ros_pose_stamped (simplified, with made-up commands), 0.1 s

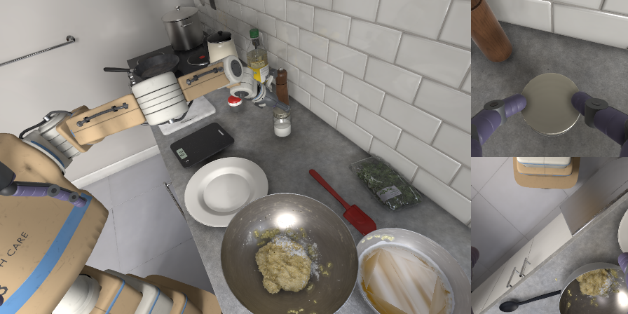R 282 33 368, 0 0 -100, 0 100 0, 126, tips 0 -74 146, 0 74 147. L 458 715 119, 29 59 -75, 89 -45 0, 41, tips 0 28 145, 0 -29 146. Camera 640 -10 649, -35 62 -70, 93 32 -17
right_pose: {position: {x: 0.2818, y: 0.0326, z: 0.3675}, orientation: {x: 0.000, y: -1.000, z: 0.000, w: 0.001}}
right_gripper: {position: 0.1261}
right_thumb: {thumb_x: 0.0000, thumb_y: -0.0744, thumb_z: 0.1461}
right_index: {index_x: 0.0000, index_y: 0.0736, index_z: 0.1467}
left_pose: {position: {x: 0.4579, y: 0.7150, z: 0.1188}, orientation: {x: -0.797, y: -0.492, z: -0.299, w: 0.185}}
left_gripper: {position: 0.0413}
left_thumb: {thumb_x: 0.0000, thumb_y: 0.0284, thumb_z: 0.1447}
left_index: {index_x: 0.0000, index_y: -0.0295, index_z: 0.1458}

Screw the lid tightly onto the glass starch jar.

right_pose: {position: {x: 0.2822, y: 0.0330, z: 0.3676}, orientation: {x: 0.000, y: -1.000, z: 0.000, w: 0.001}}
left_pose: {position: {x: 0.4574, y: 0.7131, z: 0.1065}, orientation: {x: -0.857, y: -0.386, z: -0.311, w: 0.140}}
left_gripper: {position: 0.0264}
left_thumb: {thumb_x: 0.0000, thumb_y: 0.0035, thumb_z: 0.1358}
left_index: {index_x: 0.0000, index_y: 0.0086, index_z: 0.1296}
